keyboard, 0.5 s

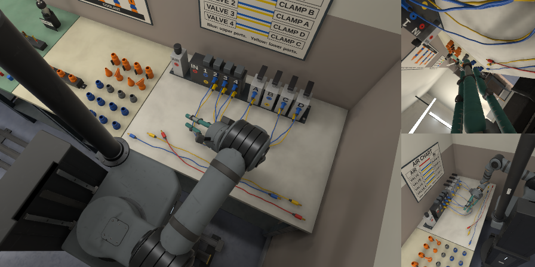R -79 869 450, -65 43 63, 31 90 -29, 27. Base. Camera 979, -4 91 41, 100 5 0

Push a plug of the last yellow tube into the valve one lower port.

> a67 f22 s27 q19
